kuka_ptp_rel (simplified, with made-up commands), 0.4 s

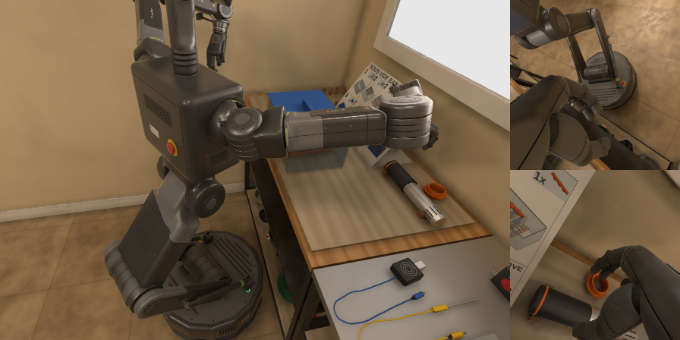R joints 115 51 -123 80 -110 63 -107, 603 -427 176, -1 -1 -100, 79 -61 0, 72, tips 15 3 125, 24 90 126, 6 91 125, -10 40 66, -22 39 60. L joints -27 133 15 91 -36 90 39, 381 398 249, 19 10 -98, 85 49 21, 32, tips 14 -24 124, 23 -70 125, 6 -70 125, -10 -40 66, -22 -39 59. Torso joints 283. Base. Camera -330 -619 719, 52 54 -66, 74 -67 4

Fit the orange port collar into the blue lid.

R: PTP_REL {A1 -9.90, A2 -0.93, A3 3.54, A4 -18.80, A5 5.24, A6 -9.20, A7 -13.73}
L: PTP_REL {A1 0.06, A2 0.00, A3 0.00, A4 0.00, A5 0.01, A6 0.04, A7 0.01}
L: GRIP(31.8)
